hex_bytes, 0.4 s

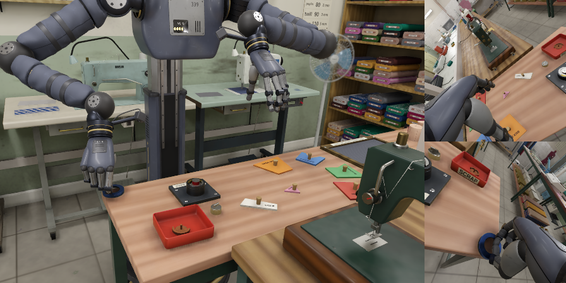R -242 431 726, 1 100 0, 20 0 -98, 0, tips 17 42 106, 19 52 107, 7 44 65, -10 42 57, -22 41 52. L 141 221 875, 0 100 0, -44 0 90, 96, tips 15 12 123, 21 -106 124, 4 -106 125, -13 -107 122, -28 -104 102. Camera 434, 1 36 93, 100 -4 0

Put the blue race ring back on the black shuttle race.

7BF7ED7F7800800800FF280080080080080080080080C7F37FE80F7F27FC80D7F2800800800800800800000800800800800800800800800800800800800800800800
